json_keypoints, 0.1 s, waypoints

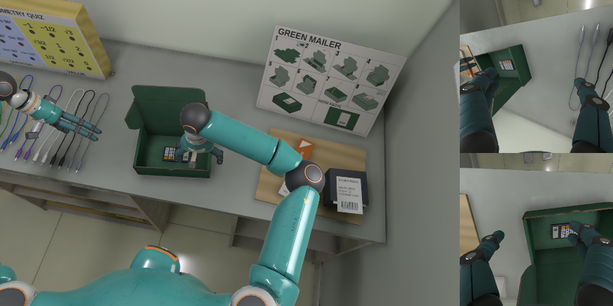R 470 -92 975, -1 2 -100, 10 100 2, 105, tips 0 -62 145, 12 60 147, -12 61 147. L 526 261 1023, -2 -44 -90, 30 85 -43, 125, tips 0 72 146, 12 -70 147, -12 -70 146. Base. Camera 84 -167 1855, 42 -2 -91, 1 -100 3
{"right": {"points": [470.6, -94.3, 1094.6, 463.6, -154.2, 973.4, 475.5, -29.6, 975.8], "thumb": [0.0, -62.0, 145.4], "index": [11.5, 59.9, 146.8], "middle": [-11.5, 60.7, 146.8]}, "left": {"points": [529.2, 314.1, 1131.0, 548.5, 322.9, 992.4, 504.2, 199.3, 1054.4], "thumb": [0.0, 72.2, 145.8], "index": [11.5, -69.9, 146.5], "middle": [-11.5, -70.3, 146.4]}, "base": [0.0, 0.0, 0.000]}

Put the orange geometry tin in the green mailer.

{"right": {"points": [465.2, -149.4, 1095.6, 454.2, -206.9, 975.0, 471.8, -88.7, 976.3], "thumb": [0.0, -58.0, 145.4], "index": [11.5, 55.9, 146.8], "middle": [-11.5, 56.7, 146.8]}, "left": {"points": [529.2, 312.6, 1130.6, 548.6, 322.5, 991.8, 504.4, 197.7, 1053.6], "thumb": [0.0, 71.4, 145.2], "index": [11.5, -70.3, 146.4], "middle": [-11.5, -70.7, 146.3]}}
